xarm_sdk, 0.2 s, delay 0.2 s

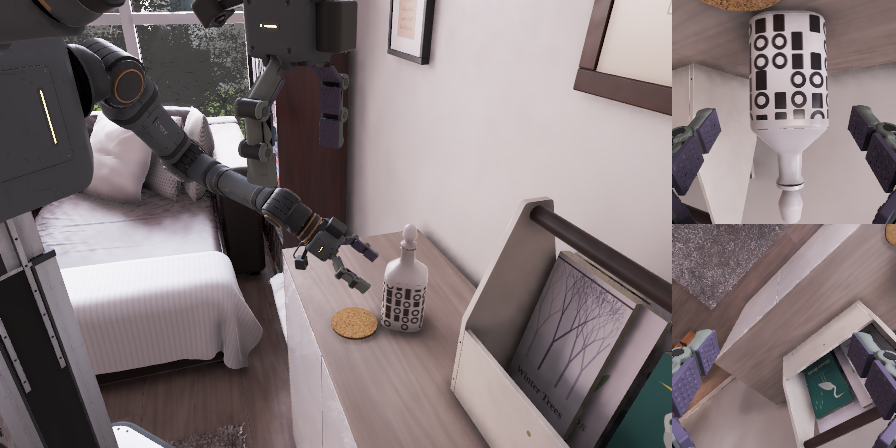R 608 3 495, -1 0 -100, 0 100 0, 106. L 525 396 111, 79 22 -57, -26 96 0, 105. Camera 822 -333 643, -41 78 -47, 88 47 1
right.set_servo_cartesian([608.5, 3.4, 495.0, -179.9, -0.3, -180.0])
right.set_gripper_position(850)
left.set_servo_cartesian([524.7, 396.2, 111.4, 179.6, 55.4, -165.1])
left.set_gripper_position(845)

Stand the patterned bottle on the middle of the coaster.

right.set_servo_cartesian([608.6, 4.1, 494.8, -179.8, -0.2, -180.0])
left.set_servo_cartesian([514.4, 398.9, 95.2, 180.3, 62.6, -165.1])
